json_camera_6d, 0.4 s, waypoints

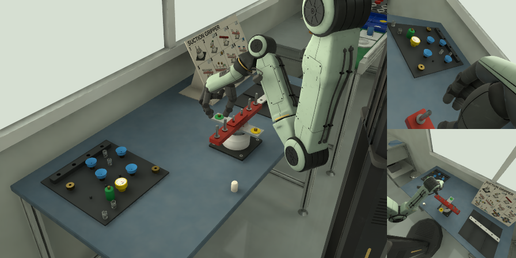R 83 -57 1325, 0 82 58, -100 -6 7, 30, tips 19 32 149, 31 81 150, 8 81 150, -13 48 80. Base. Camera 916, -1 -82 -57
{"arm": {"position": [0.083, -0.057, 1.325], "rotation": [-0.094, 0.573, -0.814, -0.996, -0.058, 0.074], "gripper": 0.030, "thumb": [0.019, 0.032, 0.149], "index": [0.031, 0.081, 0.150], "middle": [0.008, 0.081, 0.150], "ring": [-0.013, 0.048, 0.080]}, "base": [0.000, 0.000, 0.000]}

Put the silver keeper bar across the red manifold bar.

{"arm": {"position": [0.118, -0.147, 1.434], "rotation": [-0.428, 0.521, -0.739, -0.880, -0.427, 0.209], "gripper": 0.046, "thumb": [0.019, 0.023, 0.149], "index": [0.031, 0.088, 0.150], "middle": [0.008, 0.089, 0.150], "ring": [-0.013, 0.048, 0.079]}, "base": [0.000, 0.000, 0.000]}
